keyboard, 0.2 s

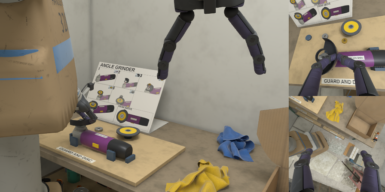R 105 81 465, 17 93 32, 98 -13 -17, 126, tips 0 -74 146, 0 74 147. L -193 408 1097, 25 77 59, 82 15 -55, 0, tips 0 6 144, 0 -5 146. Base. Camera 1316, 1 27 96, 100 -4 0

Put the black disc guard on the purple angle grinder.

L> a3 f3 s3 j2
